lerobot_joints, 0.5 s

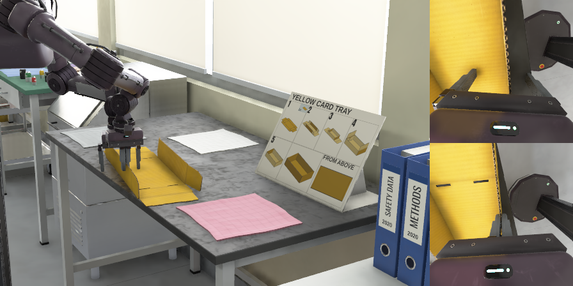R joints 59 31 -96 100 -71 -30 52, 352 -90 857, 0 1 -100, -98 -22 0, 2. L joints 11 14 -41 89 -80 -73 31, 336 45 814, 2 0 -100, -100 -2 -2, 110. Torso joints 860. Base. Camera 342 -2146 1523, 14 95 -28, 99 -14 0
{"right_j1.pos": 58.6, "right_j2.pos": 31.4, "right_j3.pos": -96.1, "right_j4.pos": 100.1, "right_j5.pos": -71.0, "right_j6.pos": -29.9, "right_j7.pos": 52.4, "right_grip.pos": 2, "left_j1.pos": 10.9, "left_j2.pos": 13.8, "left_j3.pos": -41.2, "left_j4.pos": 88.8, "left_j5.pos": -79.5, "left_j6.pos": -73.0, "left_j7.pos": 30.6, "left_grip.pos": 100, "t1.pos": 859.7, "forward.pos": 0.0, "left.pos": 0.0, "turn_left.pos": 0.0}

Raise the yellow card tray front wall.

{"right_j1.pos": 58.7, "right_j2.pos": 31.5, "right_j3.pos": -95.9, "right_j4.pos": 100.3, "right_j5.pos": -71.4, "right_j6.pos": -29.8, "right_j7.pos": 53.0, "right_grip.pos": 0, "left_j1.pos": 38.1, "left_j2.pos": 23.1, "left_j3.pos": -73.5, "left_j4.pos": 94.4, "left_j5.pos": -83.6, "left_j6.pos": -47.0, "left_j7.pos": 61.8, "left_grip.pos": 100, "t1.pos": 858.7, "forward.pos": 0.0, "left.pos": 0.0, "turn_left.pos": 0.0}
